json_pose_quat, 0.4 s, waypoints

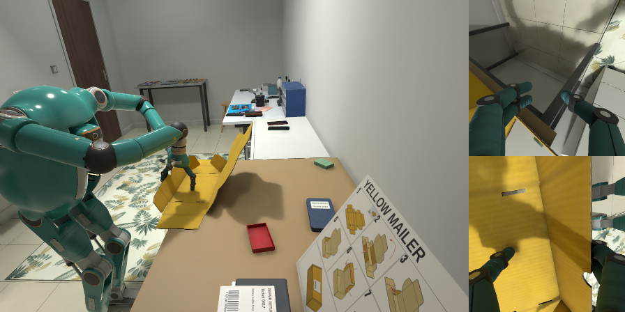R 486 -22 827, -15 3 -99, -97 17 16, 103, tips 0 -60 145, 12 60 147, -12 60 147. L 436 223 758, 50 -51 -70, 5 82 -57, 45, tips 0 31 146, 12 -31 147, -12 -31 147. Base. Camera 834 -971 1357, -10 91 -39, 99 8 -7
{"right": {"position": [0.486, -0.022, 0.827], "rotation": [0.050, 0.642, -0.763, -0.059], "gripper": 0.103, "thumb": [0.000, -0.060, 0.145], "index": [0.012, 0.060, 0.147], "middle": [-0.012, 0.060, 0.147]}, "left": {"position": [0.436, 0.223, 0.758], "rotation": [0.253, -0.056, 0.920, -0.294], "gripper": 0.045, "thumb": [0.000, 0.031, 0.146], "index": [0.012, -0.031, 0.147], "middle": [-0.012, -0.031, 0.147]}, "base": [0.000, 0.000, 0.000]}

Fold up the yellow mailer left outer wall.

{"right": {"position": [0.484, -0.022, 0.816], "rotation": [0.069, 0.644, -0.758, -0.079], "gripper": 0.105, "thumb": [0.000, -0.064, 0.147], "index": [0.012, 0.060, 0.146], "middle": [-0.012, 0.060, 0.146]}, "left": {"position": [0.467, 0.216, 0.753], "rotation": [0.359, -0.061, 0.894, -0.261]}, "base": [0.001, 0.000, 0.000]}
